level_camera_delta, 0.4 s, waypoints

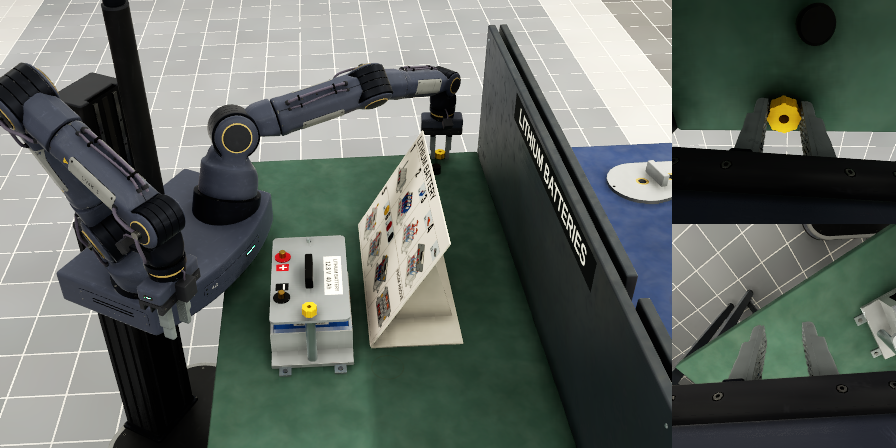R -307 976 1029, 0 100 0, 44 0 90, 33. L 255 1206 1938, 0 100 -1, -100 0 4, 28. Base. Camera 2071, -2 60 80, 100 3 0

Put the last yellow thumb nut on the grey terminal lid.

R500500500500500500500 L500490499500500500472 B500500500
